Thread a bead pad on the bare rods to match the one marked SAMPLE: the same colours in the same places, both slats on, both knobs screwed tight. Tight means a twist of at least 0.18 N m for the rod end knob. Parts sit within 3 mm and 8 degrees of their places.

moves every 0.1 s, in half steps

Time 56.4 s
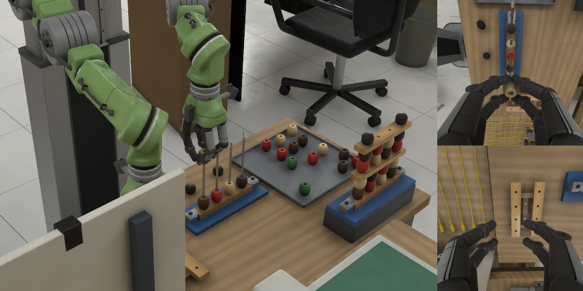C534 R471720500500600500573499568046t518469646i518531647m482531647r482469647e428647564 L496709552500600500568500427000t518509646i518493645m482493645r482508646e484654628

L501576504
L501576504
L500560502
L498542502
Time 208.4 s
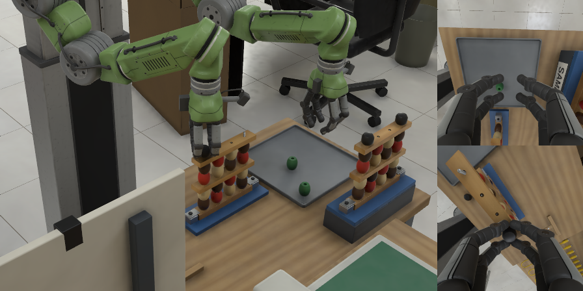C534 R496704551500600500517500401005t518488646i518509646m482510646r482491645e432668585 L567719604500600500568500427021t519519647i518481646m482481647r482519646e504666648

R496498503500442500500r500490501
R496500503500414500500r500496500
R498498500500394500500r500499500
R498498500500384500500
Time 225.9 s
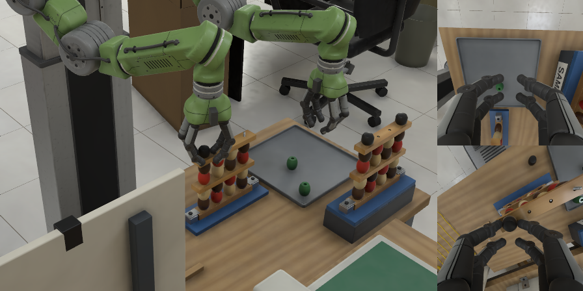C534 R498704547500600500596500527024t518480647i518520647m482516646r482485647e433662584 L567719604500600500568500427021t519519647i518481646m482481647r482519646e504666648

Rm500496500r500505500
Rm500496500r500505500
Rm500495500r500505500
Rm500495500r500505500
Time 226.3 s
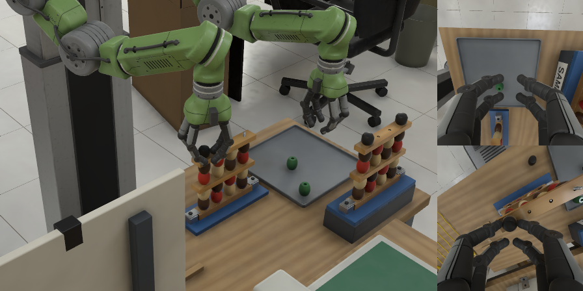C534 R498704547500600500596500527024t518480647i518520647m482511646r482491647e433662584 L567719604500600500568500427021t519519647i518481646m482481647r482519646e504666648

Rm500495500r500505500
Rm500495500
Rt500505499i500492498m500494498r500507497
R496498501500504500500t500514495i500478491m500481490r500520489
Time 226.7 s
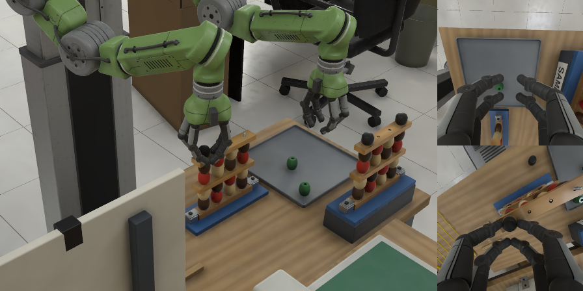C534 R498704547500600500596500527022t518481647i518519647m482507647r482495647e433662584 L567719604500600500568500427021t519519647i518481646m482481647r482519646e504666648

R496498501500512500500t500523490i500466483m500470480r500531479
R494498499500526500500t500525488i500464480m500467477r500534476
R490498500500544500500t501526487i500463479m500467477r500534476
R488498500500554500500i500464480
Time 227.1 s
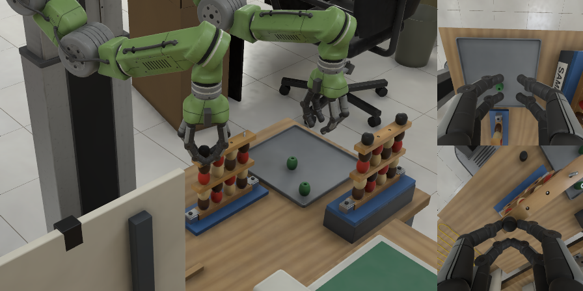C534 R497704547500600500600500503019t518482646i518517646m482506646r482496646e432663584 L567719604500600500568500427021t519519647i518481646m482481647r482519646e504666648

R488498500500558500500
R488498502500560500500
R489498504500560500500
R489498504500560500500
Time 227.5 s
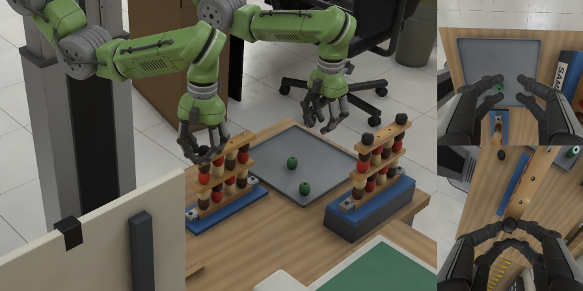C534 R495704547500600500592500462019t517483646i518517646m482506646r482496646e431665584 L567719604500600500568500427021t519519647i518481646m482481647r482519646e504666648

R489498504500560500500
R491498506500548500500
R495498505500526500500
hold
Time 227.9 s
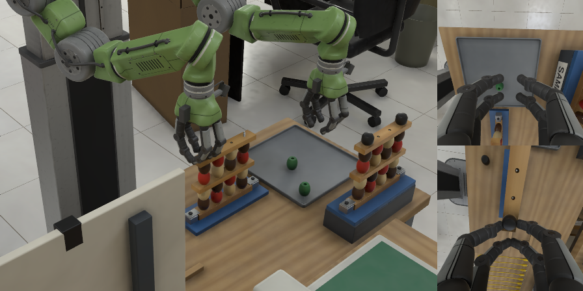C534 R493704547500600500579500438018t517483646i518517646m482506646r482496646e430666585 L567719603500600500568500427021t519519647i518481646m482481647r482519646e504666648

hold
hold
R498498502500500500500 L498494502
Rt502524488i499464480
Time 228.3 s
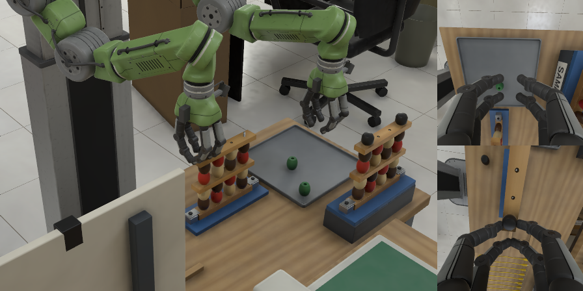C534 R493704547500600499579500438017t517483646i518517646m482506646r482496646e430666585 L567718604500600500568500427021t519519647i518481646m482481647r482519646e504666648

Ri499464480
Ri499465480
Rt501515494i499477490m500479489r500522488
R501498504t500503499i500496499m500496498r500504498
Rt500499500i500501500m500501500r500499500
Rt500499500i500501500m500502500r500498500
Rt501499500i500501500m500502500r500498500
Rt501498500i500502500m500502500r500497500
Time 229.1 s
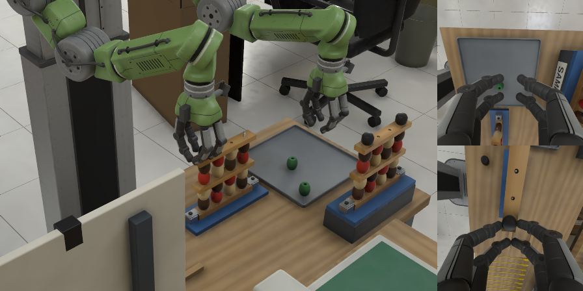C534 R493704548500600499578500438023t517480646i518519647m482509646r482493647e430666585 L567718604500600500568500427021t519519647i518481646m482481647r482519646e504666648

Rt501493500i500507500m500510500r500490500
Rt501492500m500514500r500485500
Rt501495500i500503500m500511500r500487500
Rt501500500i500499499
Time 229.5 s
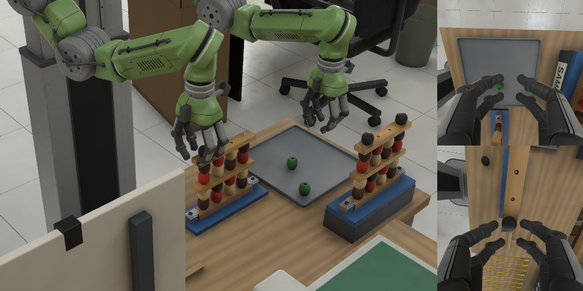C534 R493704548500600500579500438036t518472646i518525647m482520646r482481646e430666585 L567718604500600500568500427021t519519647i518481646m482481647r482519646e504666648

Rt500503500
Rt500504500i500499500m500501500
hold
hold
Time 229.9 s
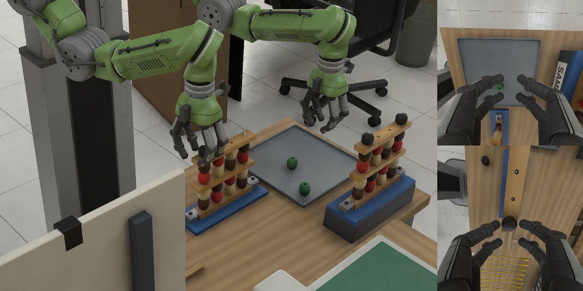C534 R493704548500600500579500438031t518477646i518524647m482522646r482477646e430666585 L567718604500600500568500427021t519519647i518481646m482481647r482519646e504666648

hold
hold
R502494500500474500500
R506494499500448500500
R508498499500436500500
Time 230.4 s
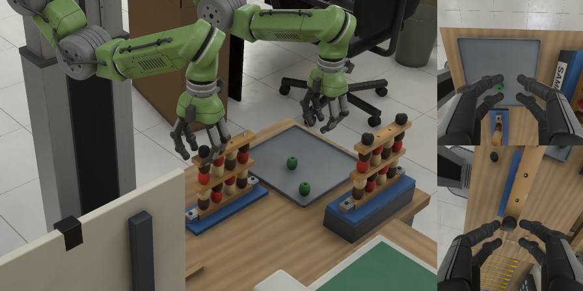C534 R494703547499600500591500459031t518477646i518524647m482522646r482477646e431665585 L567718604500600500568500427021t519519647i518481646m482481647r482519646e504666648

R508500499500436500500
R508498499500438500500
R506498499502438500500
R506498501500436500500
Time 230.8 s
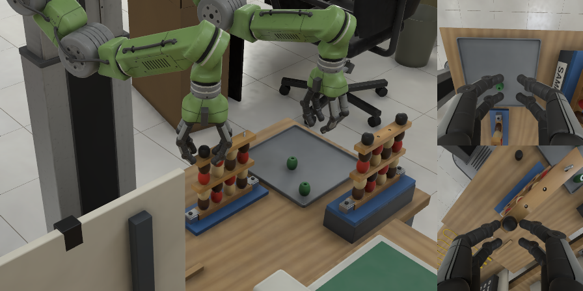C534 R497703547499600500600501505031t518477646i518524647m482522646r482477646e432663584 L567718604500600500568500427021t519519647i518481646m482481647r482519646e504666648

R507498503500440498500
R504498501500464498500
R500498500500488500500
hold
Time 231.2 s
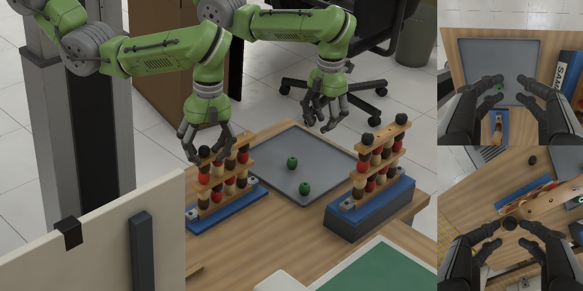C534 R498703547500600500596500528031t518477646i518524647m482522646r482477646e433662584 L567718604500600500568500427021t519519647i518481646m482481647r482519646e504666648

hold
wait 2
R498502500
R496504501
hold
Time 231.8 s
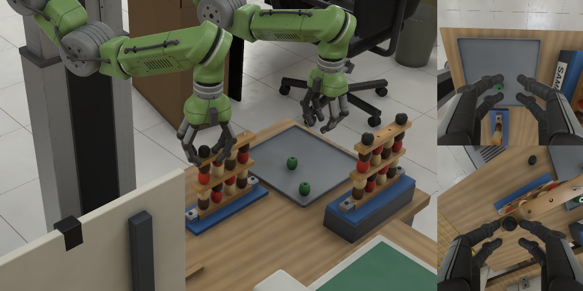C534 R498704547500600500596500527031t518477646i518524647m482522646r482477646e433662584 L567718604500600500568500427021t519519647i518481646m482481647r482519646e504666648

hold
hold
R498498502t500504500i500495500m500496500r500504500
Rr500505500
Rt500504500i500495500m500496500r500505500
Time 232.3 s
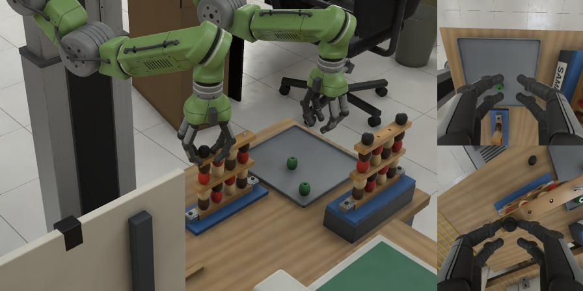C534 R498704547500600500596500527024t518480646i518520647m482519646r482481647e433662584 L567718604500600500568500427021t519519647i518481646m482481647r482519646e504666648

Rt500504500i500495500m500496500r500505500
Rt500499500i500499500m500496500r500505500
Rt500499500m500496500r500505500
Ri500500499m500496500r500505500
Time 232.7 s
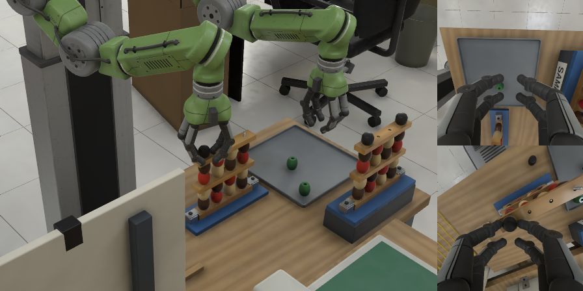C534 R498704547500600500596500527024t518480647i518520647m482515646r482487647e433662584 L567718604500600500568500427021t519519647i518481646m482481647r482519646e504666648

Rm500496500r500505500
Rm500496500r500505500
Rm500496500r500505500
Rm500496500r500505500
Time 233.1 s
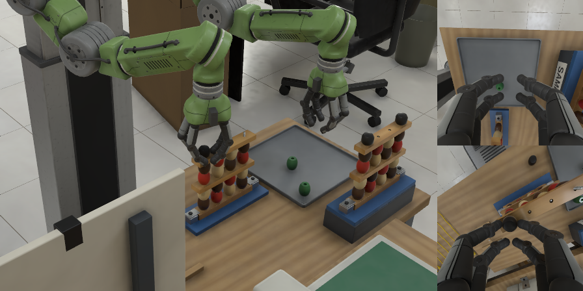C534 R498704547500600500596500527024t518480647i518520647m482510646r482492647e433662584 L567718604500600500568500427021t519519647i518481646m482481647r482519646e504666648

Rm500496500r500504500
Rm500495500r500503500
Rm500495500
R498498500500502500500t500508497i500488496m500489495r500512494
R496498501500510498500t500518493i500475489m500477486r500525485
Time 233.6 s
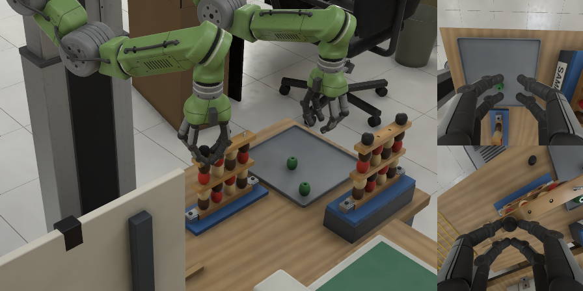C534 R498704547500600500596500527022t518481646i518519646m482507647r482494647e433662584 L567718604500600500568500427021t519519647i518481646m482481647r482519646e504666648

R494498501500522498500t500526488i500464481m500467476r500535475
R492498499500536500500i500466481
R490498500500546500500i500465481m500468478r500535476
R490498500500552500500
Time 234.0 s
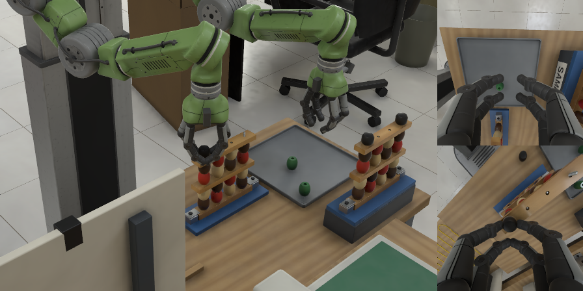C534 R496704547500600500600500503019t517483646i518517646m482505645r482496646e432664584 L567718604500600500568500427021t519519647i518481646m482481647r482519646e504666648

R490498500500552500500
R488498502500554500500
R489498506502554500500
R490498510502554500500 L498498502
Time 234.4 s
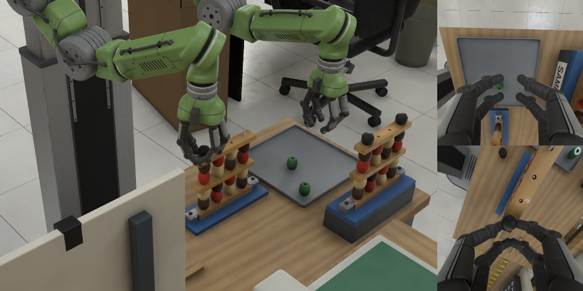C534 R495704547500600500594500466018t516483646i518517646m482505645r482496646e431665584 L567718603500600500568500427021t519519647i518481646m482481647r482519646e504666648

R492498510500546500500
hold
R500498512502508500500i499467482
R502498512t503522489i498467482
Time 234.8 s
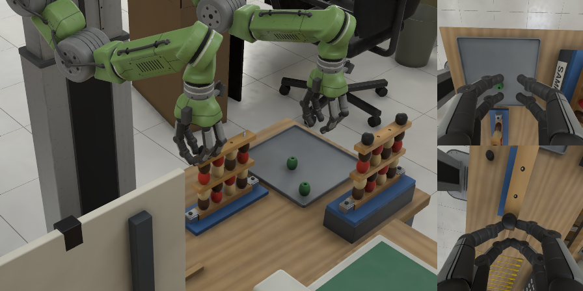C534 R493704546500600499585500447015t516485645i518516645m482505645r482496646e430666585 L567718603500600500568500427021t519519647i518481646m482481647r482519646e504666648

Ri498467482
R499498504500500500500i498467482 L499494504
Ri498467482
R501498506i498468482
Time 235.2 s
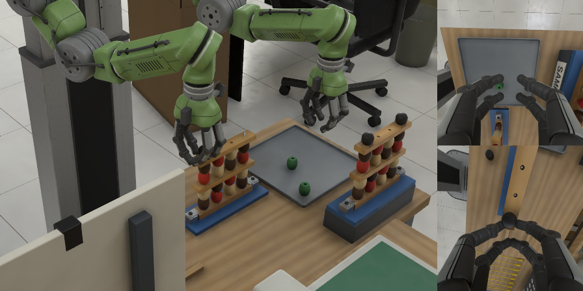C534 R493704546500600499585500447014t517485645i518515645m482505645r482496646e430666585 L567717604500600500568500427021t519519647i518481646m482481647r482519646e504666648

Ri498468482
R498498502500500500500i497468482 L500494502
Ri497468482
Rm500469478r500534476
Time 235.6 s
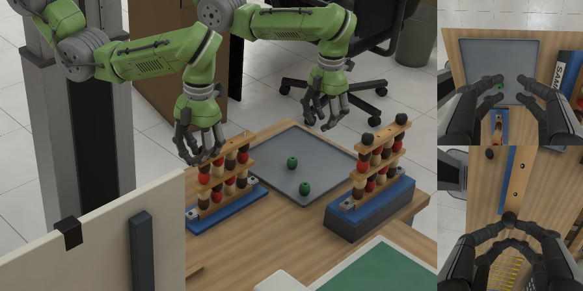C534 R493704546499600499585500447013t518485645i518514645m482505645r482496646e430666585 L567717604500600500568500427021t519519647i518481646m482481647r482519646e504665648

Rm500470478r500533476
Rt501522489m500469478
Rt500520490i500472485m500473481r500530479
Rt500509496i500487495m500489493r500512493
Rt500499500i500500501m500504500r500496500
Rt500499500i500501500m500505500r500494500
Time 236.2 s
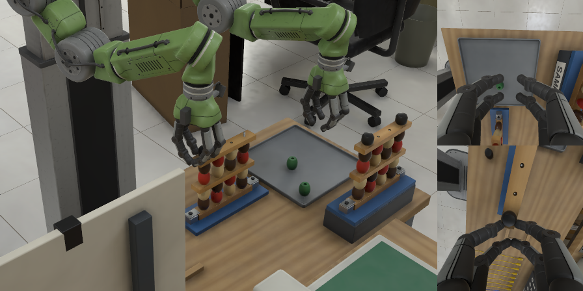C534 R493704546499600499584500446016t518483646i518515646m482508645r482494645e430666584 L567717604500600500568500427021t519519647i518481646m482481647r482519646e504665648

Rt500499500i500501500m500505501r500494501
Rt500499499i500501499
Rt500497499i500503499m500503500r500496500
Rt501491500i500509500m500512500r500488500
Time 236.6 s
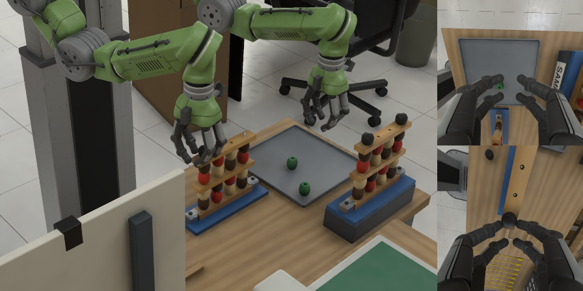C534 R493704546499600499585500447022t518480645i518518645m482513645r482488646e430666585 L567717604500600500568500427021t519519647i518481646m482481647r482519646e504665648

Rt501490501i500510501m500512501r500486500
Rt500495501i500506501r500489501
Rt500501501i500500501
Rt500504500r500499500
